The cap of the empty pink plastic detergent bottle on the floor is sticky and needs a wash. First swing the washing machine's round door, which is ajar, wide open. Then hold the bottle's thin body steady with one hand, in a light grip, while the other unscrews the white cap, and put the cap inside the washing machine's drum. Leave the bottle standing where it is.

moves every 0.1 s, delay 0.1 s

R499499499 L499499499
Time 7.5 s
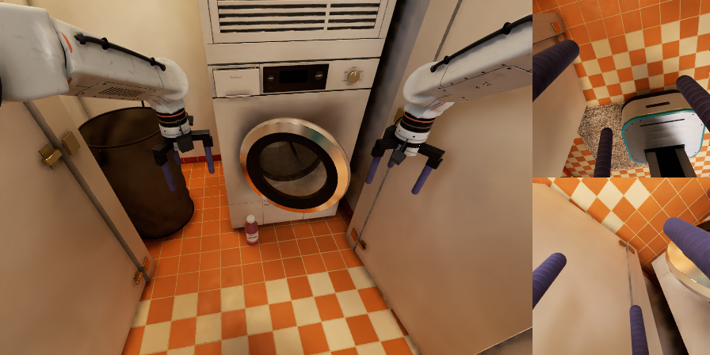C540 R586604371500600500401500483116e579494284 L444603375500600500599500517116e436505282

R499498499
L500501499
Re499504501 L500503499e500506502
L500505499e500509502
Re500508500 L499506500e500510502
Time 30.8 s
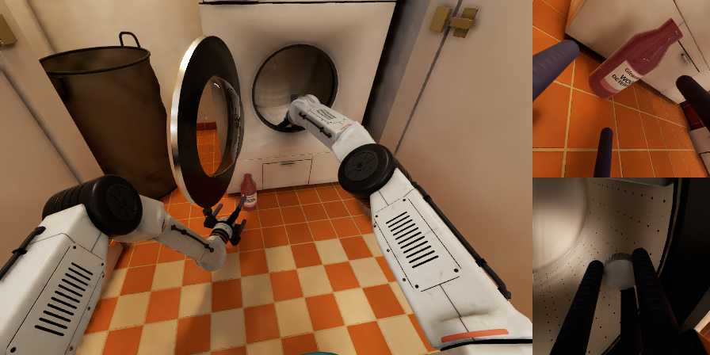C540 R522613480487555582590541487038e552568332 L471671407522519595553415505116e429570311

hold
R499500498
L500499500
R499498498501500500513
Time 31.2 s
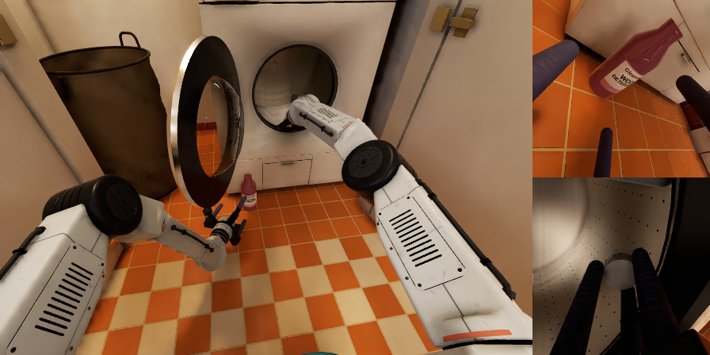C540 R522613480487555582590541487038e553566332 L471671407522519595553415505116e430570311

hold
R500498498500500500500
hold
hold
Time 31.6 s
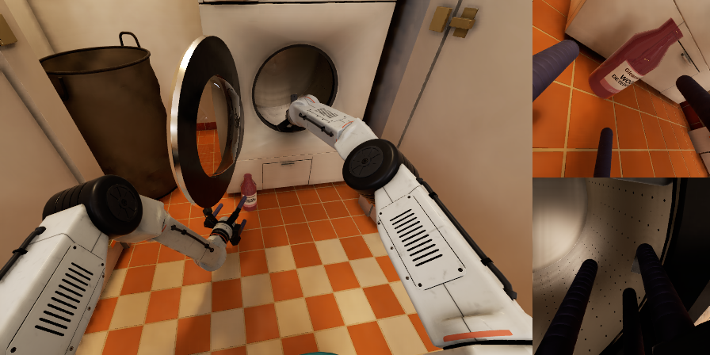C540 R522613480487555583590542487051e553566332 L471671407522519595553415505116e430570311

hold
R500498498
R500494495
R501490492
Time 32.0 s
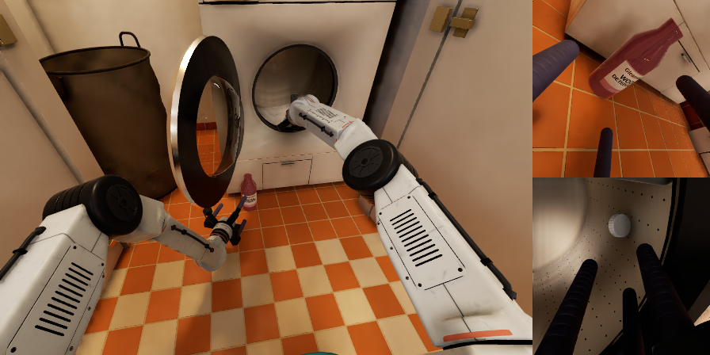C540 R522613480487555583590542487051e553566332 L471671407522519595553415505116e430570311

R502485487
R502483481
R503479478e515460490
R504479475e513460487
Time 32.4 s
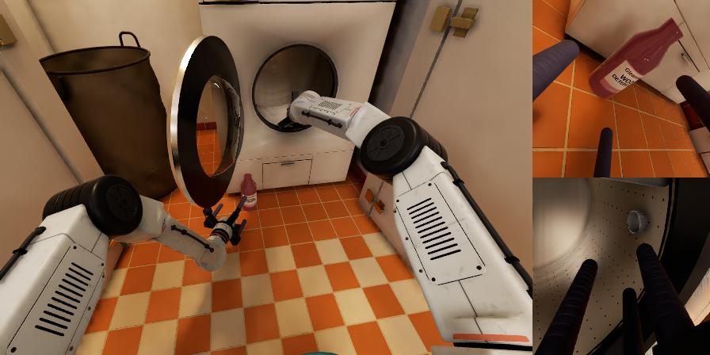C540 R523606473487554583590542487051e561546328 L471671407523519595553415505116e430570311

R504479471e510458484
R503477467e507456480
R503477464e502456476
R503475462e496456473
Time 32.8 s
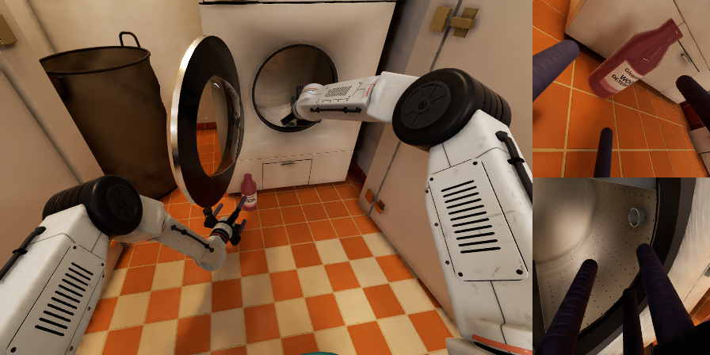C540 R525598462487554583590542487051e563530321 L471671407523519595553415505116e429570311

R504476463e494461472
R503480467e494469475
R502486474e496479481
R501490483e499488489
